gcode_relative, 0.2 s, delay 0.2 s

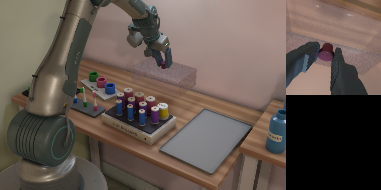R 726 123 161, 43 0 -90, 0 100 0, 27. Base. Camera -367 -624 780, 68 53 -51, 60 -80 -2

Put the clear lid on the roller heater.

G91 G1 X-30.7 Y-5.5 Z18.8 A0.1 B-0.1 C-0.5 S0.0
